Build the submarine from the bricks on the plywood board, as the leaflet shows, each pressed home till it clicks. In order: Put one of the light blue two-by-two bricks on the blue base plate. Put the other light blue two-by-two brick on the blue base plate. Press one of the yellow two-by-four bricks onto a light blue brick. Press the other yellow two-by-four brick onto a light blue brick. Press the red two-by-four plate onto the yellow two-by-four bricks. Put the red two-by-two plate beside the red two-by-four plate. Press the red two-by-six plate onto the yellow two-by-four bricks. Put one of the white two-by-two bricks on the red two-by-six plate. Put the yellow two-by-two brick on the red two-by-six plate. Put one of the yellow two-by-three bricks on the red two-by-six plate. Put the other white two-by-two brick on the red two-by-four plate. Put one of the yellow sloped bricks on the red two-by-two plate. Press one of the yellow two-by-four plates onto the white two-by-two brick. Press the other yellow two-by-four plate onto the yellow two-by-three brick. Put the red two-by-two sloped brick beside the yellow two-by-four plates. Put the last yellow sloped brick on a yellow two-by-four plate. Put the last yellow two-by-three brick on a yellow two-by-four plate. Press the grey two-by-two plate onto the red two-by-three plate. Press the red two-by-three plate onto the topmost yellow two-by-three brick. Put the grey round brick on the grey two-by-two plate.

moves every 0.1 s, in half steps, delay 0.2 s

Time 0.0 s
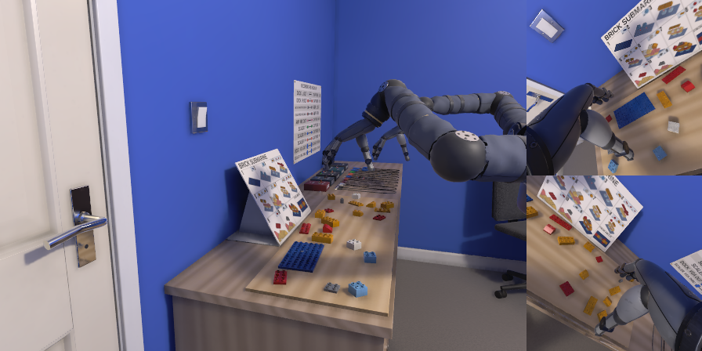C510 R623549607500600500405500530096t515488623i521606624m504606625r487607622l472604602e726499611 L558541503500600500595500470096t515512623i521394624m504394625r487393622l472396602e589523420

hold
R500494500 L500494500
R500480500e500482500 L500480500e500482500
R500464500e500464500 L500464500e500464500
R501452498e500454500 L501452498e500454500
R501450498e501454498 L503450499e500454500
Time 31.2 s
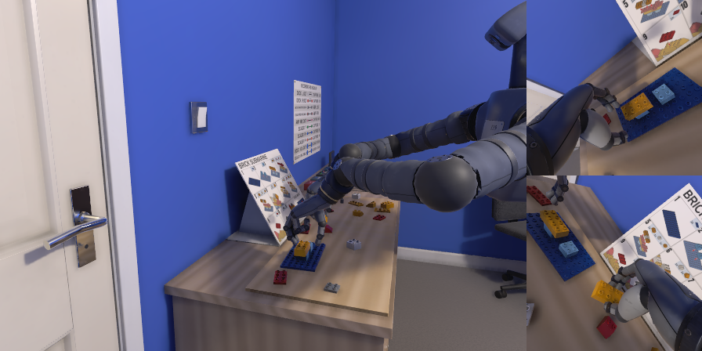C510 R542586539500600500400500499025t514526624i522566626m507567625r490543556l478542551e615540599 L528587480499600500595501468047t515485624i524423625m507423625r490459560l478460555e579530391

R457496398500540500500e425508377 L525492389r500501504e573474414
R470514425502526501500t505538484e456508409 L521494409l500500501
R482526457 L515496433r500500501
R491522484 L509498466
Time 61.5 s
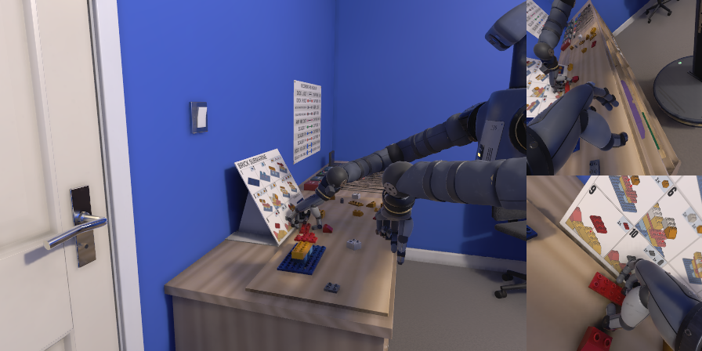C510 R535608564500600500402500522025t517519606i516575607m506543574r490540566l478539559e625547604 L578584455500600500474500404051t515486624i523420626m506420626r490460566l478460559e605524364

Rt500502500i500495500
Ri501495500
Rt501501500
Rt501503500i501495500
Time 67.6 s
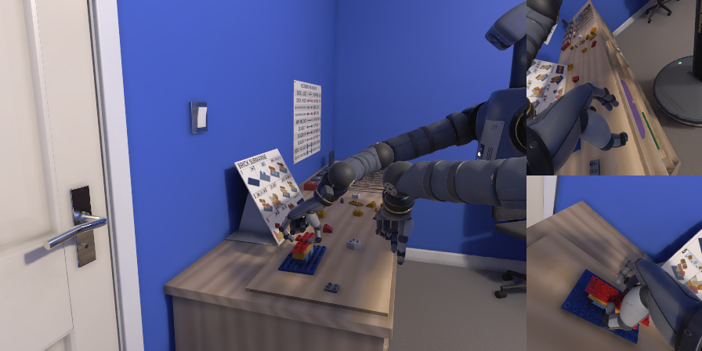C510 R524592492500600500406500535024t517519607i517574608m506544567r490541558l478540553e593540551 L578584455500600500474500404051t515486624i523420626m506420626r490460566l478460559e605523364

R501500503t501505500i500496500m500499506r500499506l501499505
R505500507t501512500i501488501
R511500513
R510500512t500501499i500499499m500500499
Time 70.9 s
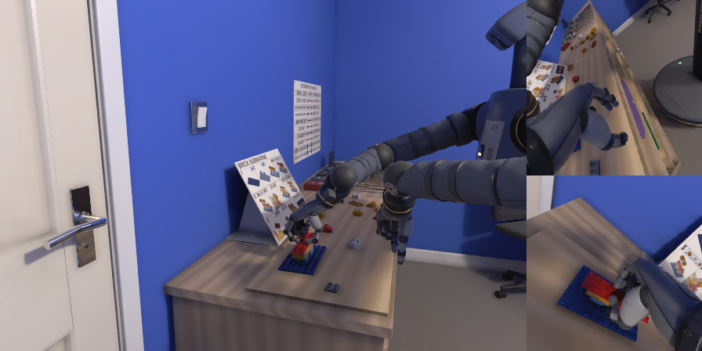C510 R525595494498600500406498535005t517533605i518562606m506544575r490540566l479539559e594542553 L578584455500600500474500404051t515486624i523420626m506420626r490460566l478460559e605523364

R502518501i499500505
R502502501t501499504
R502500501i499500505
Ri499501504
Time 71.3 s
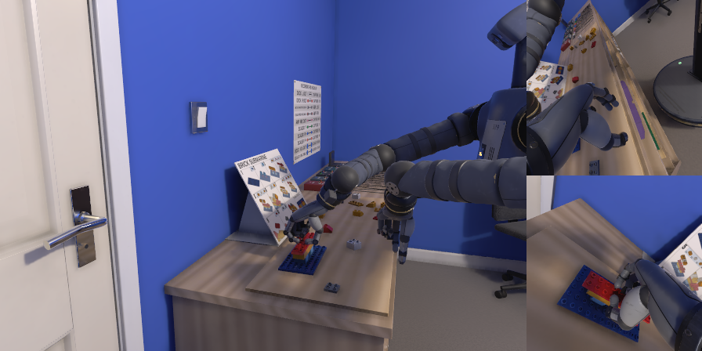C510 R525595494498600500406498535005t517533605i518562606m506544575r490540566l479539559e594542554 L578584455500600500474500404051t515486624i523420626m506420626r490460566l478460559e605524364

Rt501499501
Rt500500499
R503502506t500495499i499507501 L497502510
R508482523t499488500i498517501 L493504535500498500500
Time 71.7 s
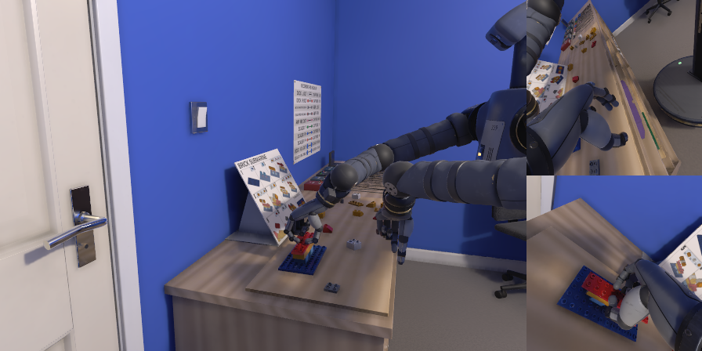C510 R525594494499600500406499535006t518532608i518561609m506544575r490540566l479539559e594542553 L578584455500600500474500404051t515486624i523420626m506420626r490460566l478460559e605523364

R513464548500502500500t497486501i497522499e502482551 L488506566500490500500
R523464585500508500500t498489501i499512497e512482581 L485508596500472500500
R532478614501518498500t498494500i500502498e525494597 L482510615500454500500
R539490627499528497500e535502596 L480512623500446500500
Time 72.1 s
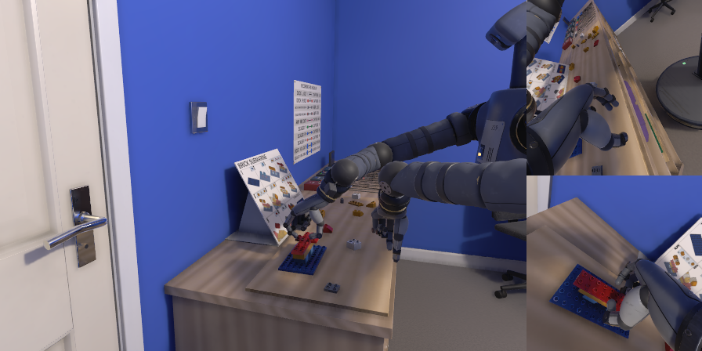C510 R527589501499600500407499536026t516520607i515579610m506544575r490540566l479539559e595539564 L576585465500600500480500402051t515486624i523420626m506420626r490460566l478460559e596527371

R539496627498534499500t500499499i500497500e539502589 L480510623499446502500
R537498626500536500500e543502582 L480510623501446503500
R539498627501538498500e547500577 L480512623501444503500
R539498627501538498500e550498572 L482516619502446501500
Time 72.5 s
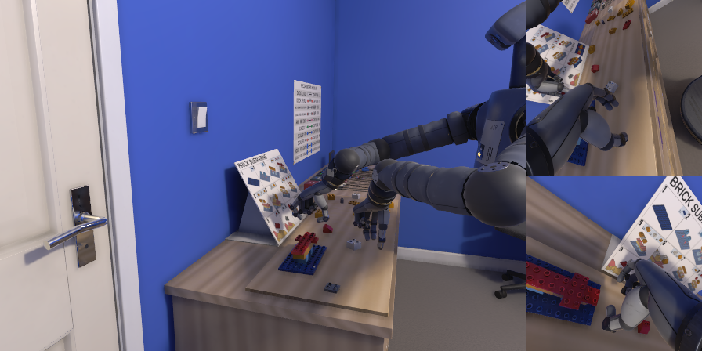C510 R535587529499600500417499555029t515517607i516578608m506544575r490540566l479539559e604540584 L572588491501600499518499402051t515486624i523420626m506420626r490460566l478460559e580536391

R539500627501538498500e552496568 L483522609502454501500
R539500627501538498500e555496563 L487530577501472503500
R537496626501536498500e559492560 L493532544
R538496624501536498500e559488556 L498522517
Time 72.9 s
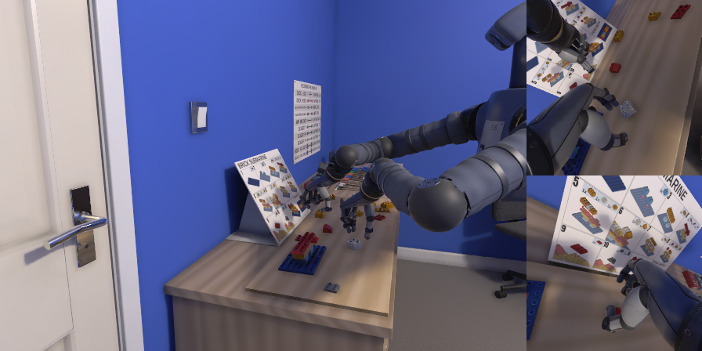C510 R544586556499600500436499576029t516517607i516577608m506544575r490540566l479539559e616539600 L568592516501600500551499414051t515486624i523420626m506420626r490460566l478460559e574546415

R538498624501538498500e559488551
R537498626500538500500e559484547
R537496626500536500500
R537496626501536498500
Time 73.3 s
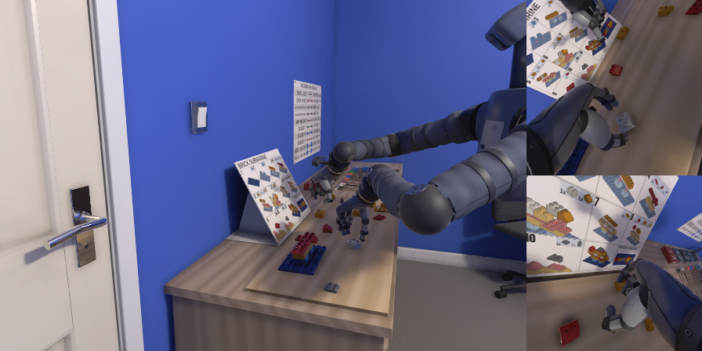C510 R552586584500600500459500591029t516517607i516577608m506544575r490540566l479539559e629536611 L567595519500600500553500415051t515486624i523420626m506420626r490460566l478460559e574547417

R537498626501536498500
R537498626500536500500
R538498624500534500500e542482522
R538498624502526501500e541478522
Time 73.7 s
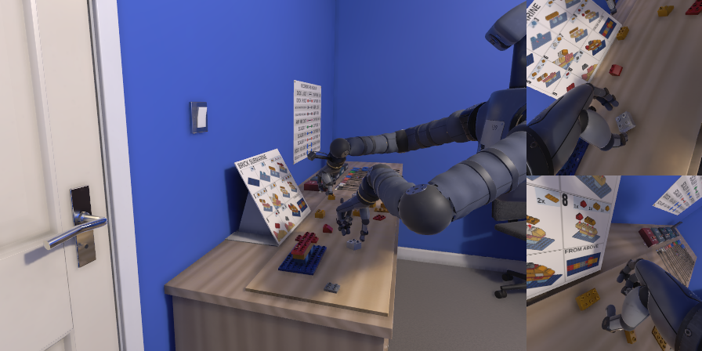C510 R560585612500600500486500599029t516517607i516577608m506544575r490540566l479539559e640533618 L567595519500600500553500415051t515486624i523420626m506420626r490460566l478460559e574547417

R536496616502516501500
R530496593
R520498565500502500500
R510500532
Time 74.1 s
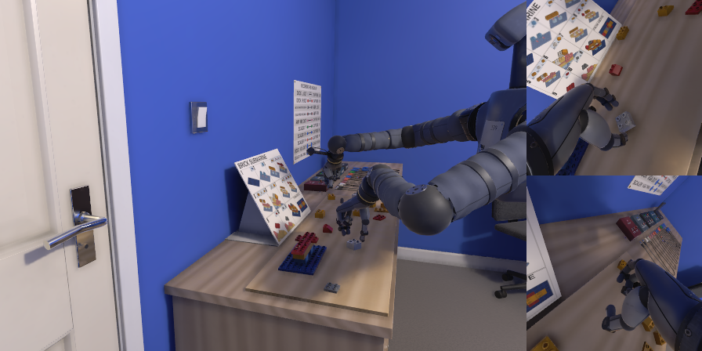C510 R568585638500600500503500600029t516517607i516577608m506544575r490540566l479539559e649530622 L567595519500600500553500415051t515486624i523420626m506420626r490460566l478460559e574548417

hold
hold
hold
hold
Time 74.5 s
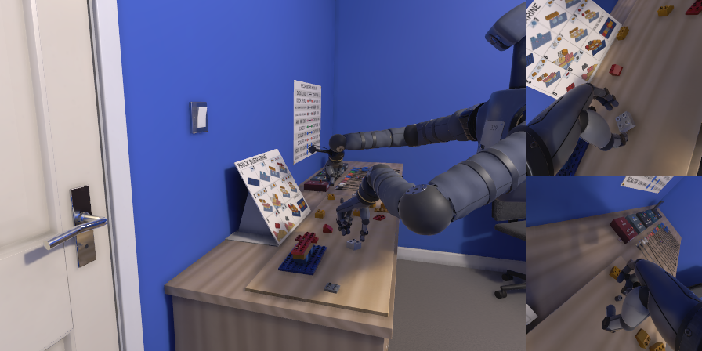C510 R570584644500600499503501600029t516517607i516577608m506544575r490540566l479539559e650529622 L567595519500600500553500415051t515486624i523420626m506420626r490460566l478460559e574548417

hold
Rt501497505i500505507m499500506
Rt502490513i502514515m499505525
Rt501480517i503523516m499530545
Rt497476511i507521509m501555543
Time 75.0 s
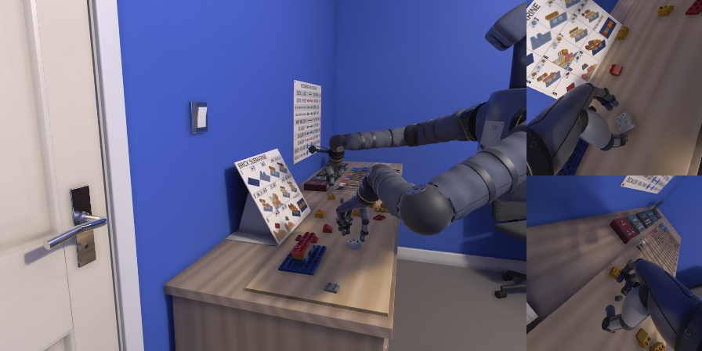C510 R570585644500600500503500600035t517513612i516583616m505544583r490540566l479539559e650529622 L567595519500600500553500415051t515486624i523420626m506420626r490460566l478460559e574548417

Rt499482504i505512502m503552526
Rt499490500i503504500m500533508
R500498500i502502500m500516500
hold
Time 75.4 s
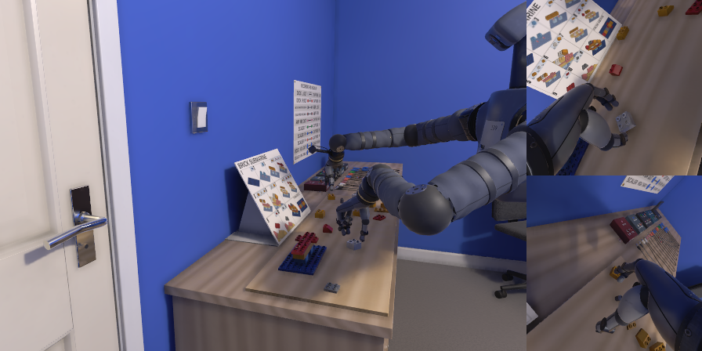C510 R570585644500600500503500600096t516489623i522605624m507598626r490540566l479539559e650529622 L567595519500600500553500415051t515486624i523420626m506420626r490460566l478460559e574548417

Rt499503501i501499500m500502499 Li500501500m500501500
R504502514t499511501i501491501m500491499 L500510500t500495500i500505500m500505500
R510508537t500515501i500485501m500489499 L500526500
R516514563t500512500i500486501m500488500 L502532501i500506500m500505500
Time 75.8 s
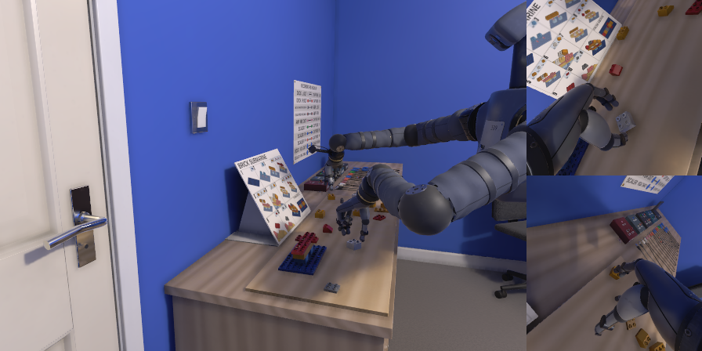C510 R570584645500600500503500600096t515492624i524603625m506602625r490540566l479539559e650529622 L567596519500600500553500415049t515486624i523421626m506421626r490460566l478460559e574548417

R521518584t500510500i500489500m500488500 L502526501t500496500i500506500m500506500
R524522592t500512500i500489500m500488500 L500514500t500496500i500506500
R526526591t500507500i500491500m500489500 Lt500496500i500506500m500506500
R521530572t500504500i500496500m500495500e500498500 Lt500496500i500506500m500506500
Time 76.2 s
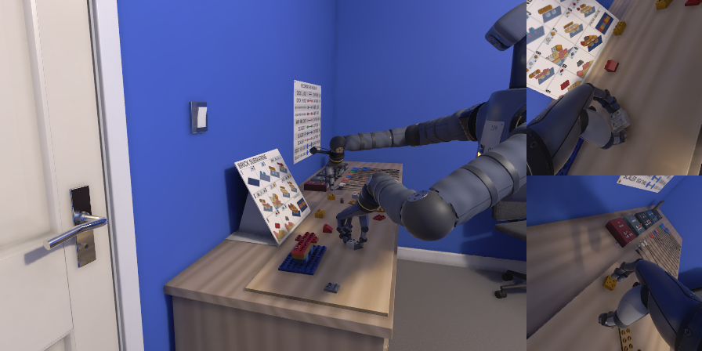C510 R574588662501600499503501600064t515507625i524586626m506587625r490540566l479539559e653529623 L567602519500600500553500415036t515480624i523429626m506428626r490460566l478460559e576551417

R512534545t500499500m500500501e495504497 L500500500t500496500i500506500m500506500
R505526521t500510499i500495499m500496499r500500499l500500499e495508497 Lt500495500i500506500m500506500
Rt500503500i500498500m500498500r499500500l500499500 Lt500498499i500502499m500501499
R500502500t501509499i500495499m500494499r500500499l500500499 Lt501482495i499509497m500507496r500500498l500500499
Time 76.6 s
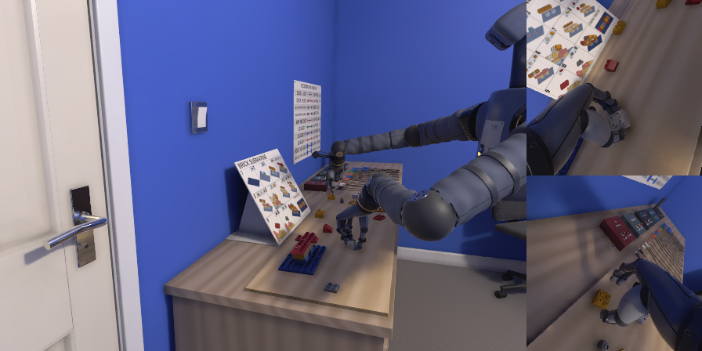C510 R578595673500600499503501600054t515512624i524581625m506582626r490540566l479539559e652530623 L567602519500600500553500415029t515478625i524434626m506434626r490460566l478460559e576551417

R500498500t500497500i500502500m500501500r500500501l500500501 Lt503468489i498515494m500514493r500500497l501500497
Rm500501500 Lt504461484i497519493m499518492
Lt504462485i497519493r500500497
Li497520493r500500497l501500498
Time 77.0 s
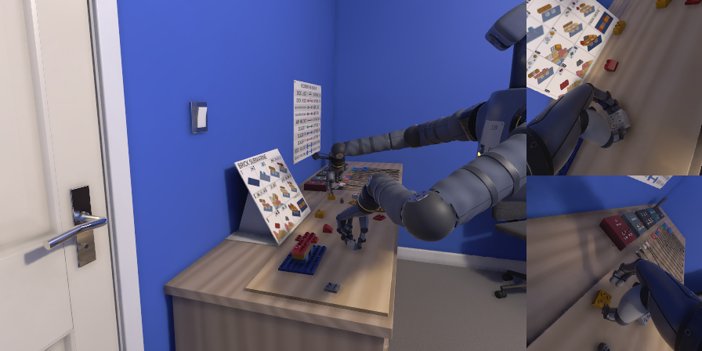C510 R578595673500600500503500600048t515516624i524579625m506579625r490540566l478539559e652530623 L567602519500600500553500415025t515476624i524435625m506435625r490460563l479460557e576551417

R500502496 L498482499m500518492l500500498
R502506488 L495454497500498500500r500500497l500500498
R502514488503498499500 L473436483500486500500t504462484r500499497l500500498
R501524494 L443432463500470500500
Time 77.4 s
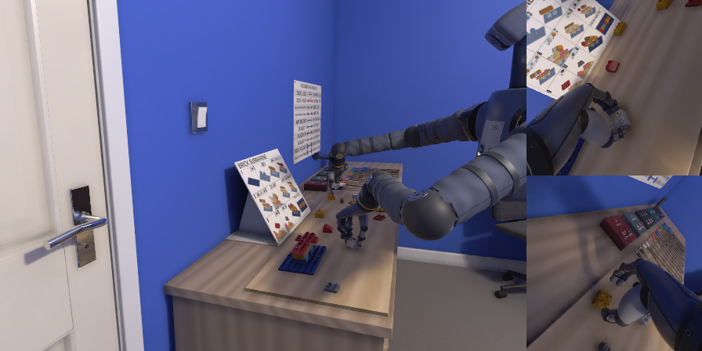C510 R578596672500600500503500600051t515514624i524580625m506580625r490540566l478539560e653530623 L567597519500600500553500415025t515475624i523435625m506435625r490460560l479460555e575549417

R501528498500500500500 L419442448500460500500r500499498l501499498
R500522500 L408454442500456500500
R498514499 L404464438498454499500
L400470436498454499500r500499498l500499499
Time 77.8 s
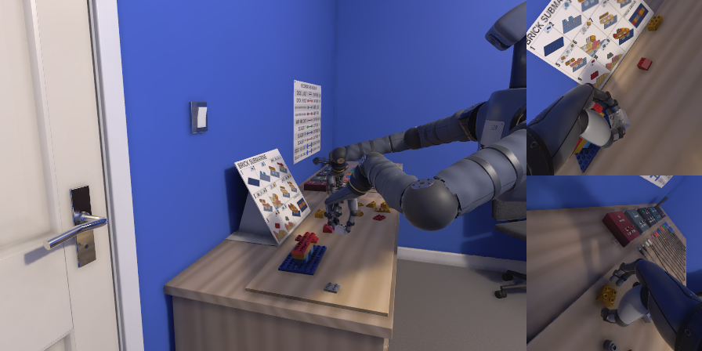C510 R578601671501600500502500600051t515514624i524580625m506580625r490540566l478539560e652532622 L551585509500600500574500433025t515475624i523435626m506435625r490459558l479460553e574543411

L402482437500456500500e499480481
L404494438500458500500e499484486
L426514452499470502500e501496494
L459538474499486502500r500498499l500500499
